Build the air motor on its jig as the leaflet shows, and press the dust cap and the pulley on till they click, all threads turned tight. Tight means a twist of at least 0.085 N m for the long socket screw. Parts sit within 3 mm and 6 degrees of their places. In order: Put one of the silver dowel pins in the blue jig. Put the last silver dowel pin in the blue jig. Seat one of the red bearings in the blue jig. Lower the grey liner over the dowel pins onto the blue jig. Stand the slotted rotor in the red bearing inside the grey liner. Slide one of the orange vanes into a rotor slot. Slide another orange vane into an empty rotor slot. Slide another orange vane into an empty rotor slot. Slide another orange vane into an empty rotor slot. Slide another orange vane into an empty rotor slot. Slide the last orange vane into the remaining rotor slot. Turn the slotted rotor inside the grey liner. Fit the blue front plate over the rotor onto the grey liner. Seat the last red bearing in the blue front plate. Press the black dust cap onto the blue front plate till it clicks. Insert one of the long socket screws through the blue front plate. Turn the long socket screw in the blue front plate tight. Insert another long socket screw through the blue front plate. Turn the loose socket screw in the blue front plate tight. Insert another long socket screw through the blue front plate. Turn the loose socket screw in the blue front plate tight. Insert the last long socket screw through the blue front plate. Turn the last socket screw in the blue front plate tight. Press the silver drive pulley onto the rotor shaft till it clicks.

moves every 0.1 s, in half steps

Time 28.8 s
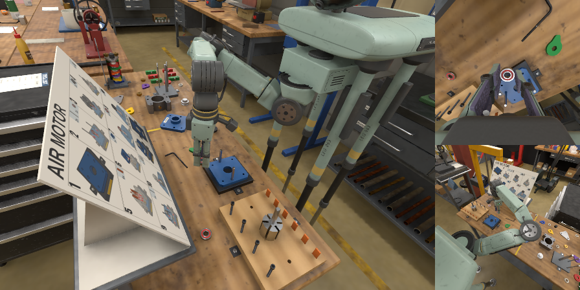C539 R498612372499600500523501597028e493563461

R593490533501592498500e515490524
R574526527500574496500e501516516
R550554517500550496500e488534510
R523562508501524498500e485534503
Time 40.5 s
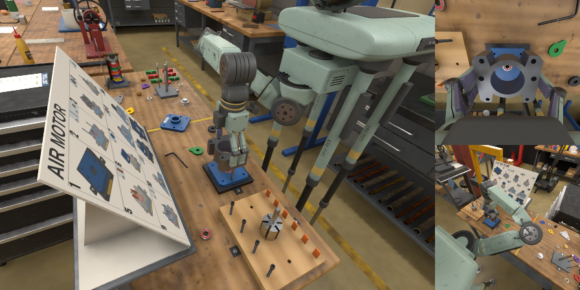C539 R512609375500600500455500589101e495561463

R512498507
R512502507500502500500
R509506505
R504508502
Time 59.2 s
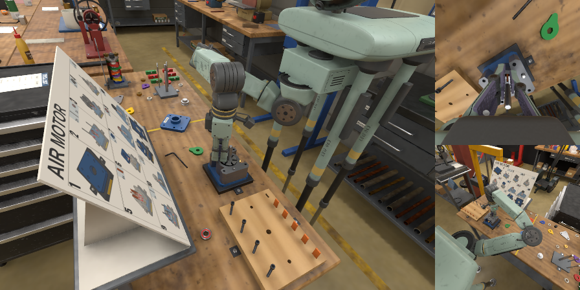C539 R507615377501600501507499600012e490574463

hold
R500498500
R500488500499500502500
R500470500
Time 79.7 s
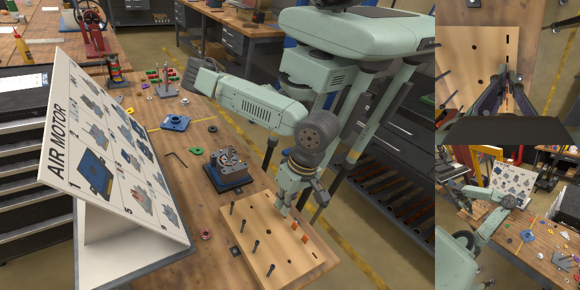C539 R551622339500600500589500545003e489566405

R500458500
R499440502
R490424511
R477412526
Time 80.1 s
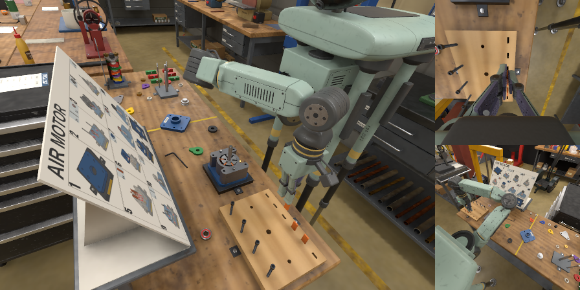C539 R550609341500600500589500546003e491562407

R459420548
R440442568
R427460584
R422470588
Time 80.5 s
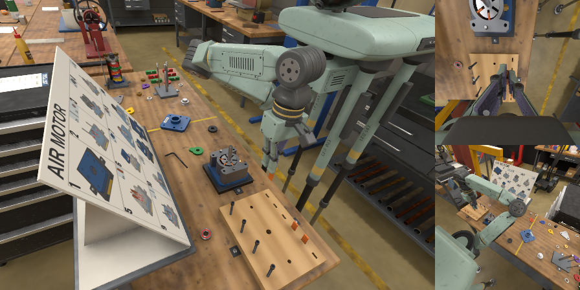C539 R537597355500600499589500545003e488561424

R425474587
R424476589e505512611
R422476588e523494625
R421476590e535488627
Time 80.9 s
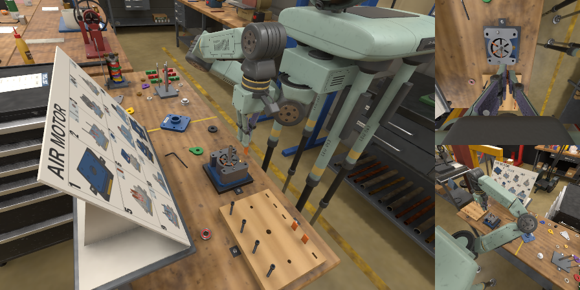C539 R521591373500600499589500545003e489564448

R430494583e541494616
R441528569e532512598
R460556547e530510577
R480566521e519510546
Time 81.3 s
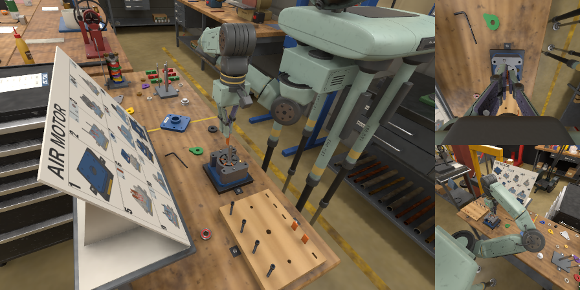C539 R511596385500600500589500546003e495565469

R495558506e507512522
R500540500
R500522500
hold
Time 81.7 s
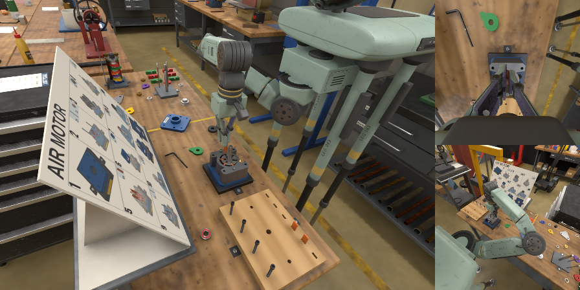C539 R510606386500600500589500545003e496568472

hold
hold
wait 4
R504502493
R506504489501502498500
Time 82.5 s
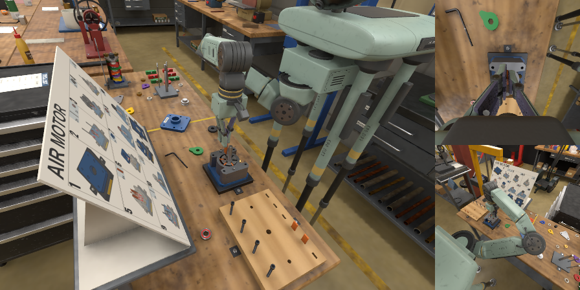C539 R511606385500600500589500545003e496568471

R505508487503502499500
R503508490
R503510495500502500500
R501508498
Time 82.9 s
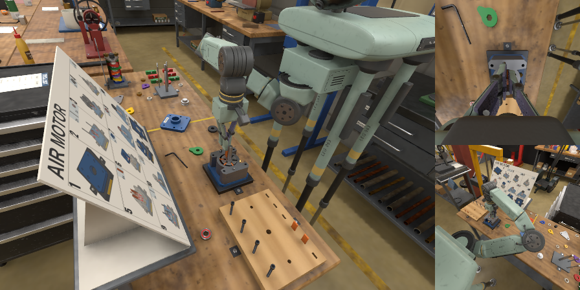C539 R512608383500600501590499544003e495567469

R500506500
hold
hold
hold
R500510500
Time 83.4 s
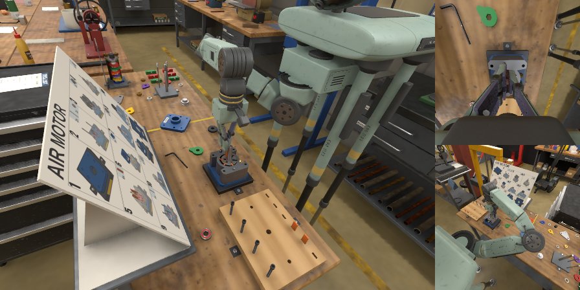C539 R511608383501600501590499544003e495567469

R500520500
R500524500
R500520500
hold
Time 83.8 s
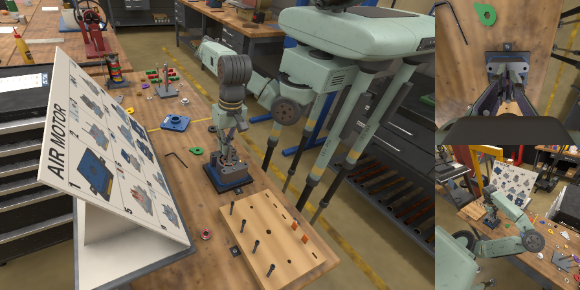C539 R512613383501600501590499544003e494569470

hold
R500500500
hold
R500500500500500500510
hold
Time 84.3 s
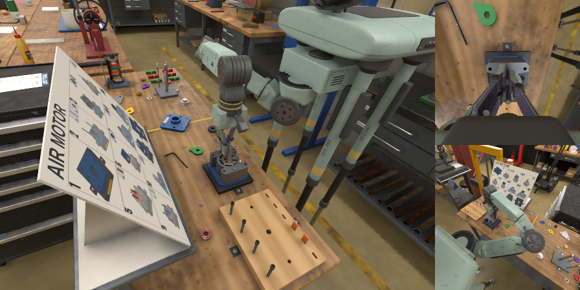C539 R512613383501600501590499544005e494569470

hold
hold
R500498500
R500486500
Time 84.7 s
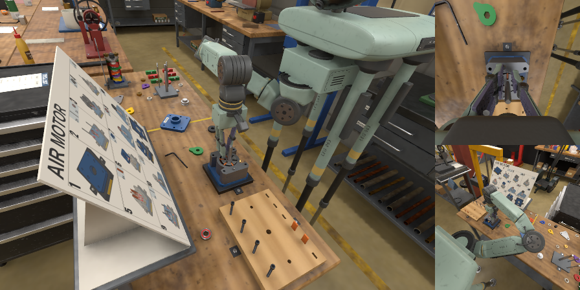C539 R512612383501600501590499544016e494569470

R500466500497500501500
R501436498
R506414492
R528424467
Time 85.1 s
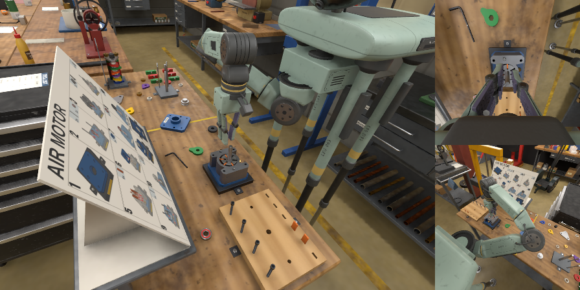C539 R512598382500600499590500544016e496564468

R549454440
R565492419502498501500e483462403
R571522413e469490387
R571538413e462516378
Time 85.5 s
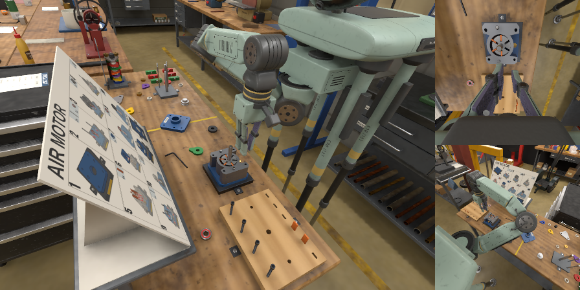C539 R526598366499600501589500545016e493556450

R572540414e472516377
R571538415e482522375
R572536414e494514377
R572538414e502520375
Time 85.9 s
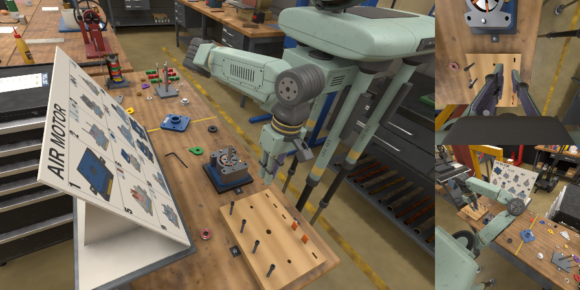C539 R541605348499600501589500545016e489559423

R570540415e509526379
R569544416498498499500e518522388
R562546424e524514407
R540554453
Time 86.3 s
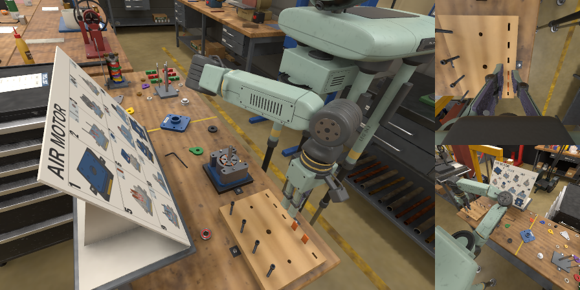C539 R554614332500600501589500545016e493563399

R517560480
R503550495
R500532500
R500514500
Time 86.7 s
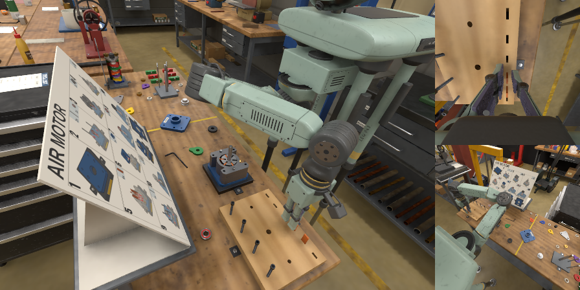C539 R555623331500600501589500545016e493566396

hold
hold
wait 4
R500500500500500500484
hold
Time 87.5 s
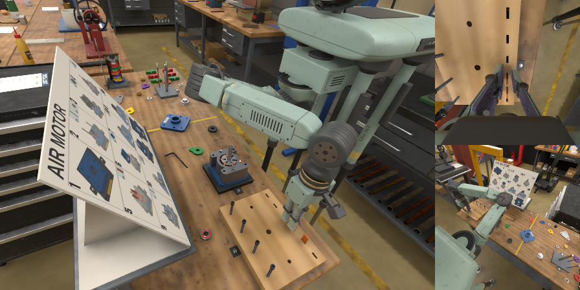C539 R555623331500600500589500545014e493567396

hold
hold
hold
hold
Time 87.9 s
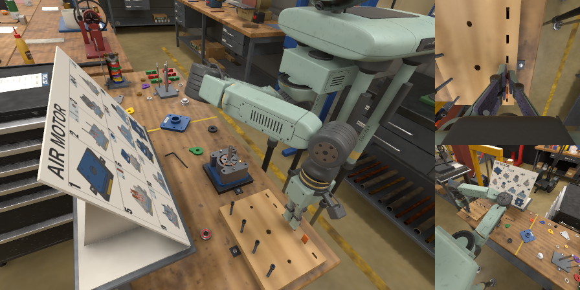C539 R555623331500600500589500545003e493567396

hold
hold
R500494500
R500482500
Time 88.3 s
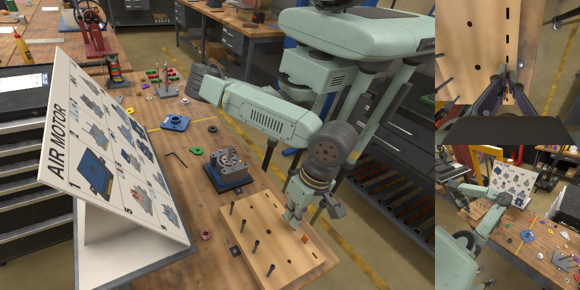C539 R555623331500600500589500545003e493567396

R499464502
R498448504498502499500
R490438515500510500500
R476432537500520500500
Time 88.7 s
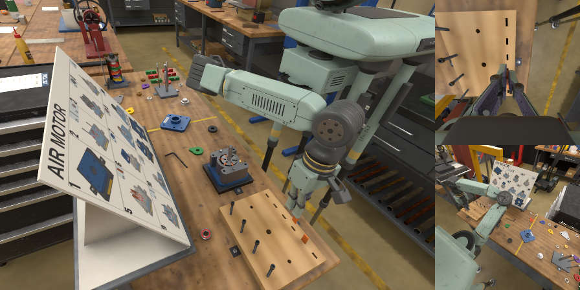C539 R554611333500600500591500541003e494562399

R461442561500532500500e479492566
R449462580500542500500e468516578
R443480587503548499500e470516595
R441486591503550499500
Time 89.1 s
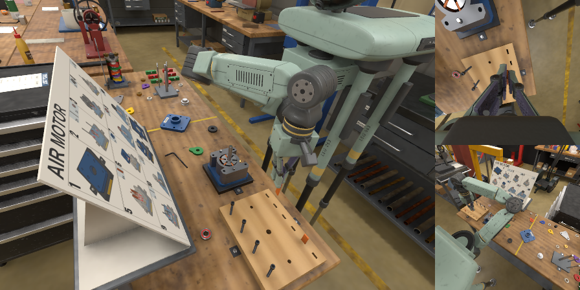C539 R543604349500600499599500512003e489563416

R443486592503550499500
R440486593502552501500
R440486593502552501500
R443486592503550499500e524494627
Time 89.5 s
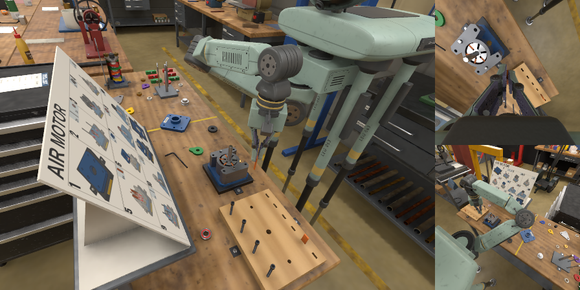C539 R531600368500600499597500475003e488563442

R444486590503548499500
R446488585503546499500
R456504567502538501500
R471528541502524501500
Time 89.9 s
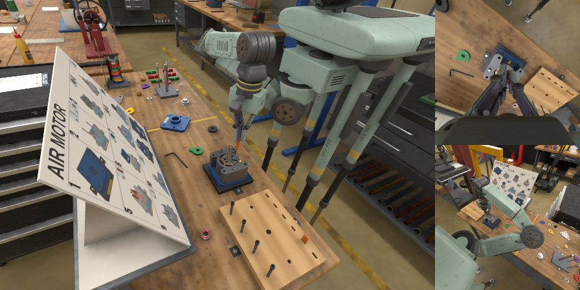C539 R521600384500600499586500448003e494564465

R488540519502512501500
R497532505
R499518502
hold
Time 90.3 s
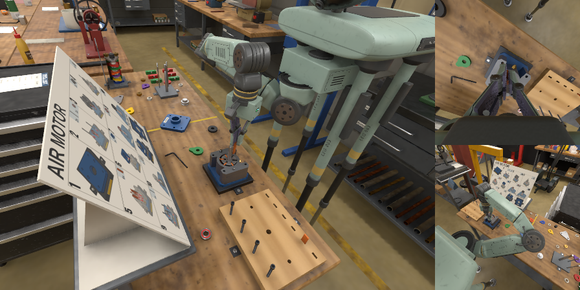C539 R520606385500600500584500446003e495567469

hold
hold
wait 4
R497502494
R492506489498502499500
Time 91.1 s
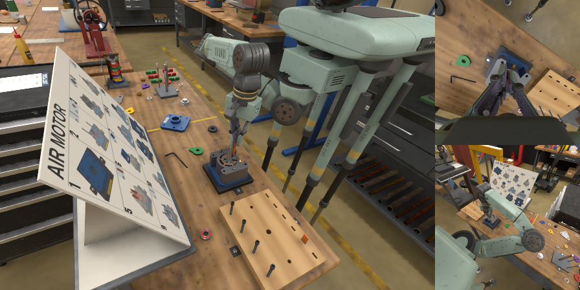C539 R520606384500600500584500446003e495567469

R493508487
R494508490
R497508496
R498510499
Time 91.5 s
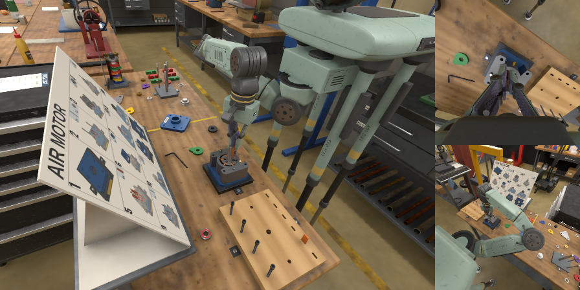C539 R519608383500600499584499445003e494568467

hold
hold
hold
R500508500
R500516500
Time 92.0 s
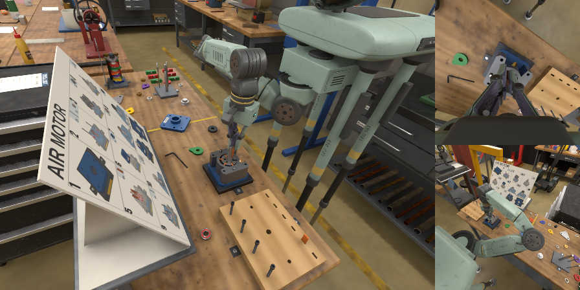C539 R519608383500600499583499445003e494568468

R500526500
R500528500
R500524500
R500516500
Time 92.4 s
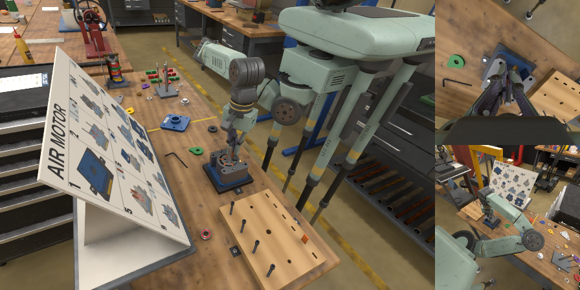C539 R519614383500600499584499445003e493571468

hold
hold
hold
R500500500501500498510
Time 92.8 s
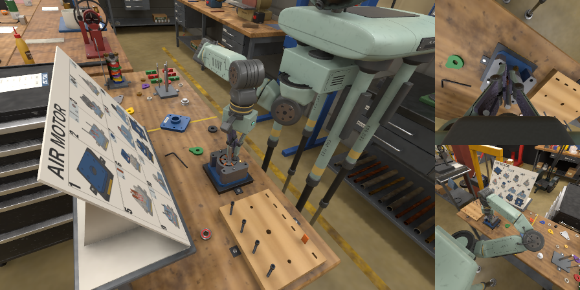C539 R519615383500600499583499445003e493571468

hold
hold
hold
hold
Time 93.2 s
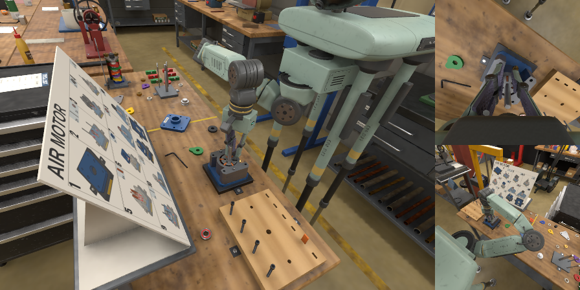C539 R519615383501600499583499445016e493571468

hold
R500494500
R500480500501500503500
R500456500
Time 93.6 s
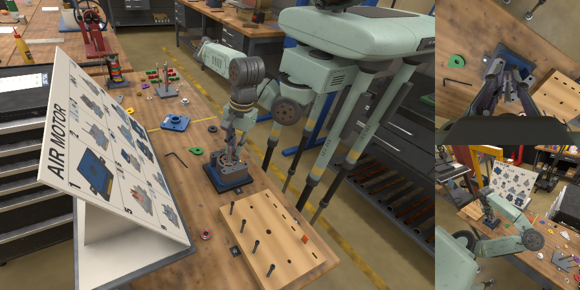C539 R519612383500600500583500445016e493570468

R501428498
R510418485500492500500
R528426460500480500500
R543458435501468498500
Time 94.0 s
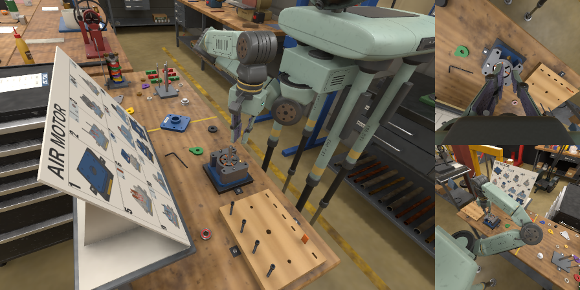C539 R521598379500600499587500450016e494562462

R554494418501460498500e476478390
R557522413500456500500e475492383
R561530410500454500500e482496380
R560530412500456500500e492498383
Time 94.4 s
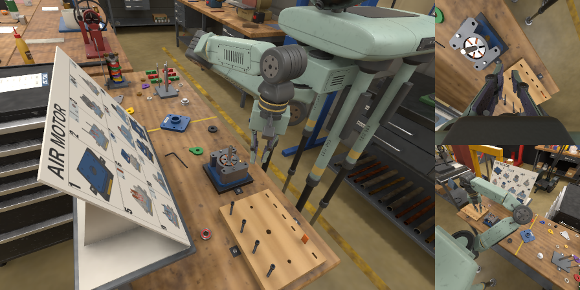C539 R534600360500600501598500482016e490558438

R560532412498456499500
R561532410498456499500
R561532410498454499500
R560530412497456501500
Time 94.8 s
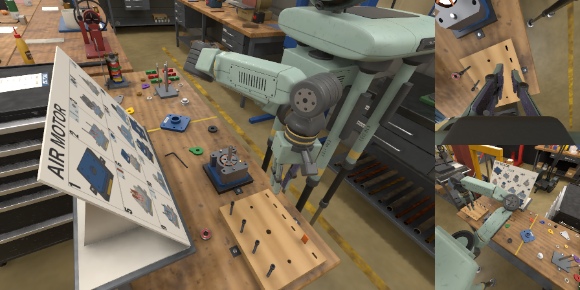C539 R547607341500600501599500514016e491559414

R560532412497456501500
R556534414498458499500
R553542420498460499500
R539548443498470499500
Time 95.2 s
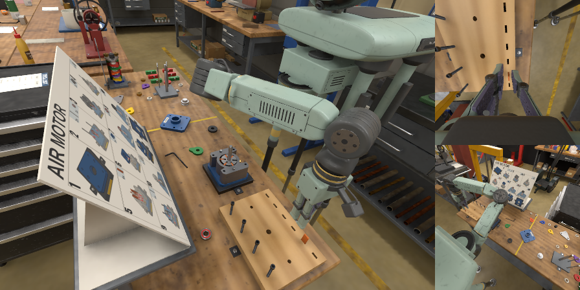C539 R558614324500600501591500542016e497562392

R519554472
R505550491
R498538499
R500520500
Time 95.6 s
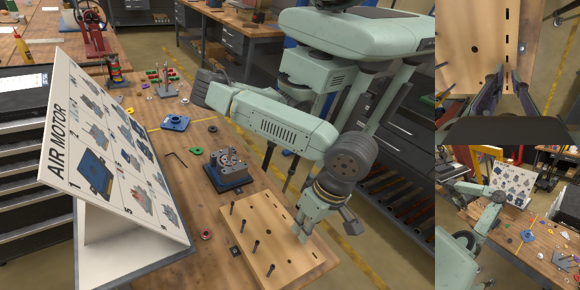C539 R560623322500600501589500545016e497567387

R500508500
hold
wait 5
R500500500500498500484
hold
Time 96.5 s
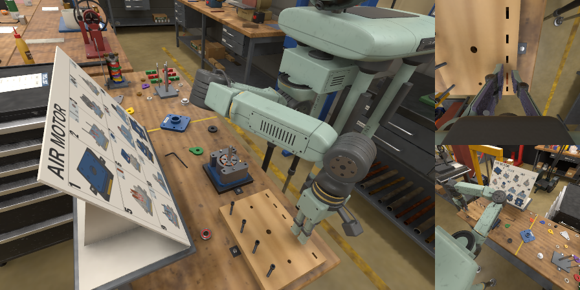C539 R560624322500600500589500545016e497567387

hold
hold
hold
hold
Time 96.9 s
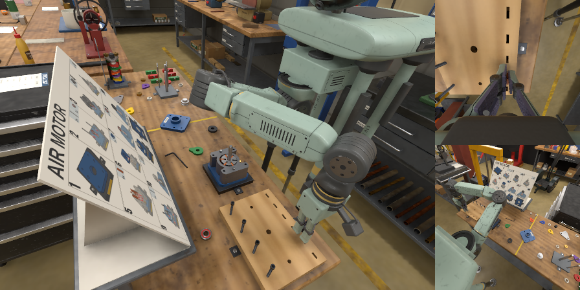C539 R560624322500600500589500546003e497567387

hold
hold
R500492500
R500478500
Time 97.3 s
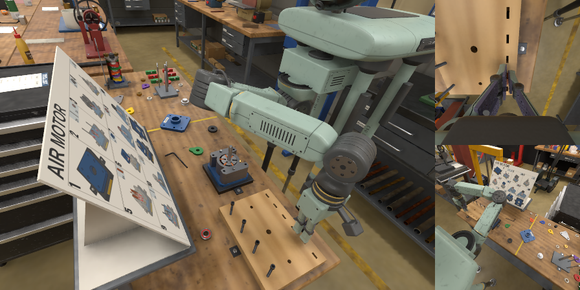C539 R560623322500600500589500546003e497567387

R497460505500504500500
R492444511500512500500
R478440534500536500500e489482535
R460452563500570500500e472494562
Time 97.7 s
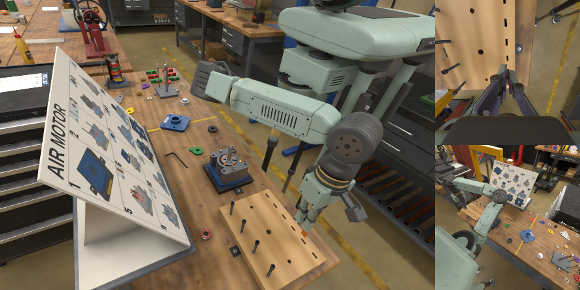C539 R558613325500600500594500535003e497563391

R444466586500596500500e464486599
R438472596502606501500e465492610
R437474598503608499500e473492617
R438476596503608499500e485480628
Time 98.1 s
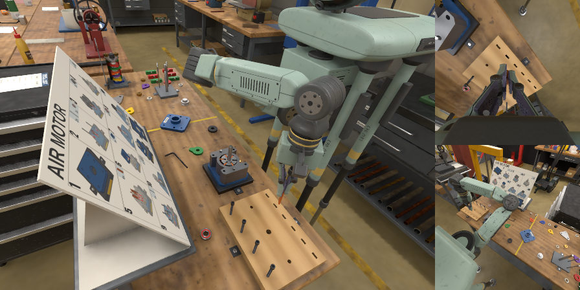C539 R545606344500600499593500464003e489562414

R438474596503608499500e496480633
R438474596502608501500e500494629
R438476596502606501500e513496631
R440478593503604499500e530484633
